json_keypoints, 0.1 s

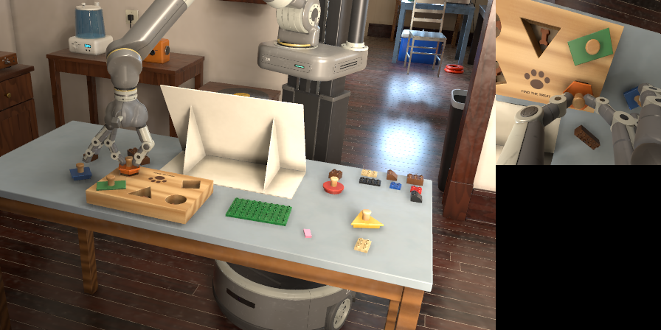R 693 -102 86, 0 0 -100, 52 -85 0, 16, tips 0 -21 176, 30 110 168, 0 19 178, -30 110 168. Camera 1524 977 677, -72 -57 -41, -64 77 5
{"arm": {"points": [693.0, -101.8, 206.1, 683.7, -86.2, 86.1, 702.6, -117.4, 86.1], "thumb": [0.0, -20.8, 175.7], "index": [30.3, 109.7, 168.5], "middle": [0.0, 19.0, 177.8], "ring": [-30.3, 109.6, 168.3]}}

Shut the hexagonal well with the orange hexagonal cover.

{"arm": {"points": [693.2, -100.8, 194.9, 687.7, -91.7, 74.9, 699.0, -110.0, 74.9], "thumb": [0.0, -17.2, 174.7], "index": [30.3, 109.6, 168.5], "middle": [0.0, 14.7, 176.6], "ring": [-30.3, 109.6, 168.5]}}
